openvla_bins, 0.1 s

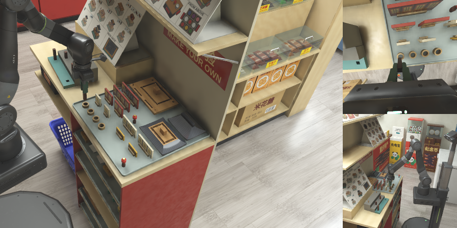R -373 -108 1592, -12 71 69, 54 63 -56, 12. Base. Camera 1179, 12 -71 -69

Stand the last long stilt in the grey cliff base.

116 115 137 128 128 128 0 128 128 128
